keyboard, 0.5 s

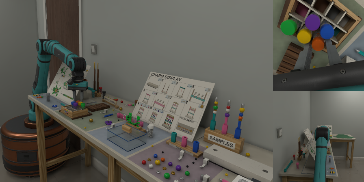R -339 364 1190, 0 100 0, -100 0 2, 31. Base. Camera 1233, 1 23 97, 100 -5 0

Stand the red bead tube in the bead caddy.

> a11 r85 w52 i5 e11
